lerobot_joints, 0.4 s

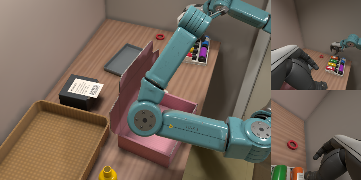R joints 101 23 -63 63 46 -62 32, 815 -163 84, 21 5 -98, 97 11 22, 21, tips 15 22 124, 15 72 125, 6 43 74. L joints 117 47 -40 116 93 -91 77, 504 128 326, -2 -58 -82, -99 10 -4, 21, tips 15 -22 124, 15 -72 126, 6 -43 74. Torso joints 83. Base. Camera -102 850 960, 57 -44 -69, -61 -80 1
{"right_j1.pos": 100.9, "right_j2.pos": 22.7, "right_j3.pos": -62.6, "right_j4.pos": 63.1, "right_j5.pos": 46.5, "right_j6.pos": -61.6, "right_j7.pos": 32.3, "right_grip.pos": 22, "right_thumb_x.pos": 15.2, "right_thumb_y.pos": 21.8, "right_thumb_z.pos": 124.4, "right_index_x.pos": 15.5, "right_index_y.pos": 72.1, "right_index_z.pos": 125.1, "right_middle_x.pos": 6.3, "right_middle_y.pos": 43.4, "right_middle_z.pos": 74.4, "left_j1.pos": 116.7, "left_j2.pos": 47.4, "left_j3.pos": -40.2, "left_j4.pos": 116.4, "left_j5.pos": 92.6, "left_j6.pos": -91.4, "left_j7.pos": 77.2, "left_grip.pos": 22, "left_thumb_x.pos": 14.8, "left_thumb_y.pos": -21.6, "left_thumb_z.pos": 124.4, "left_index_x.pos": 15.4, "left_index_y.pos": -72.2, "left_index_z.pos": 125.7, "left_middle_x.pos": 6.3, "left_middle_y.pos": -43.4, "left_middle_z.pos": 74.2, "t1.pos": 82.7, "forward.pos": 0.0, "left.pos": 0.0, "turn_left.pos": 0.0}

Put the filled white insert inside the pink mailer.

{"right_j1.pos": 101.8, "right_j2.pos": 21.9, "right_j3.pos": -63.4, "right_j4.pos": 59.5, "right_j5.pos": 49.5, "right_j6.pos": -60.5, "right_j7.pos": 22.9, "right_grip.pos": 22, "right_thumb_x.pos": 15.4, "right_thumb_y.pos": 21.3, "right_thumb_z.pos": 124.4, "right_index_x.pos": 15.4, "right_index_y.pos": 72.2, "right_index_z.pos": 125.1, "right_middle_x.pos": 6.3, "right_middle_y.pos": 43.5, "right_middle_z.pos": 74.7, "left_j1.pos": 114.3, "left_j2.pos": 42.2, "left_j3.pos": -48.7, "left_j4.pos": 118.6, "left_j5.pos": 79.5, "left_j6.pos": -91.1, "left_j7.pos": 84.7, "left_grip.pos": 22, "left_thumb_x.pos": 14.5, "left_thumb_y.pos": -22.2, "left_thumb_z.pos": 124.7, "left_index_x.pos": 14.8, "left_index_y.pos": -72.1, "left_index_z.pos": 126.0, "left_middle_x.pos": 5.5, "left_middle_y.pos": -43.4, "left_middle_z.pos": 74.4, "t1.pos": 82.7, "forward.pos": 0.1, "left.pos": 0.0, "turn_left.pos": 0.0}
